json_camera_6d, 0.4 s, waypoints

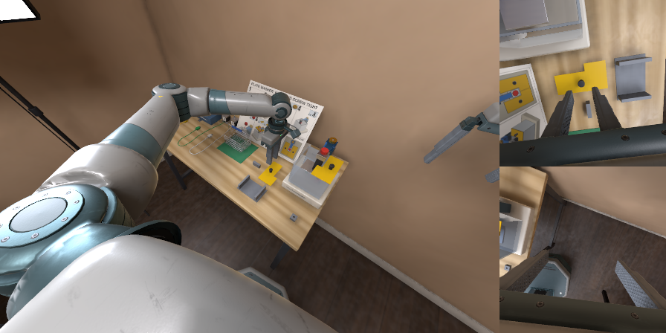R 576 1 457, 0 63 78, 88 37 -30, 128. L 101 -35 753, 0 63 77, -64 60 -49, 36. Base. Head 28 51. Camera 673, 0 -63 -78
{"right": {"position": [0.576, 0.001, 0.457], "rotation": [0.473, -0.685, 0.555, 0.881, 0.367, -0.298], "gripper": 0.128}, "left": {"position": [0.101, -0.035, 0.753], "rotation": [0.770, 0.492, -0.407, -0.639, 0.596, -0.486], "gripper": 0.036}, "base": [0.000, 0.000, 0.000], "head": [0.492, 0.887]}

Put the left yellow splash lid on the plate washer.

{"right": {"position": [0.576, 0.002, 0.457], "rotation": [0.473, -0.685, 0.554, 0.881, 0.366, -0.299], "gripper": 0.128}, "left": {"position": [0.103, 0.016, 0.819], "rotation": [0.774, 0.491, -0.400, -0.633, 0.604, -0.484], "gripper": 0.036}, "base": [0.000, 0.000, 0.000], "head": [0.492, 0.887]}
